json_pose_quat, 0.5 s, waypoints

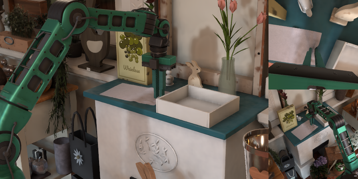R 952 -132 13, 0 0 -100, 14 -99 0, 14. Camera -346 -1191 632, 69 64 -33, 67 -74 -3
{"arm": {"position": [0.952, -0.132, 0.013], "rotation": [0.001, -0.998, -0.069, 0.000], "gripper": 0.014}}

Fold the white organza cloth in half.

{"arm": {"position": [0.951, -0.124, 0.010], "gripper": 0.004}}
